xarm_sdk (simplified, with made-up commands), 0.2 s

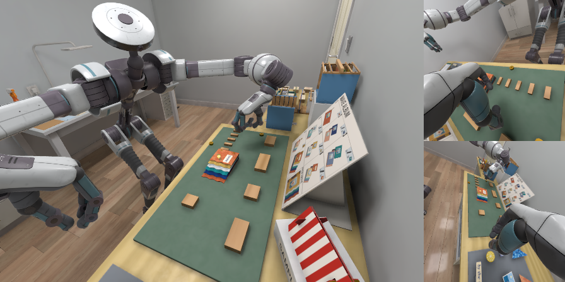R 697 -532 223, -1 0 -100, 34 94 -1, 4, tips 22 46 153, 29 71 155, 6 70 154. L 714 121 96, 0 0 -100, 48 88 0, 30, tips 24 -23 136, 24 -92 137, 9 -54 93. Camera 1048 -542 506, -54 65 -53, 80 60 -7
right.set_servo_cartesian([696.8, -531.8, 223.5, -179.6, -0.7, 160.1])
right.set_gripper_position(31)
right.move_thumb(21.6, 45.7, 153.3)
right.move_index(29.4, 70.6, 154.6)
right.move_middle(5.8, 70.4, 154.1)
left.set_servo_cartesian([713.7, 120.7, 96.1, 179.9, 0.1, 151.4])
left.set_gripper_position(214)
left.move_thumb(23.8, -22.8, 136.1)
left.move_index(24.2, -92.1, 137.4)
left.move_middle(8.8, -54.1, 93.4)

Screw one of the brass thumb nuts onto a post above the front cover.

right.set_servo_cartesian([696.6, -531.5, 223.8, -179.5, -0.7, 160.1])
right.set_gripper_position(26)
right.move_thumb(21.4, 45.5, 153.5)
right.move_index(29.4, 70.1, 154.7)
right.move_middle(5.8, 69.8, 154.0)
left.set_servo_cartesian([722.6, 171.6, 95.7, 180.1, 0.1, 167.8])
left.set_gripper_position(151)
left.move_thumb(24.2, -28.3, 133.0)
left.move_index(25.1, -86.2, 135.1)
left.move_middle(8.8, -53.9, 93.3)
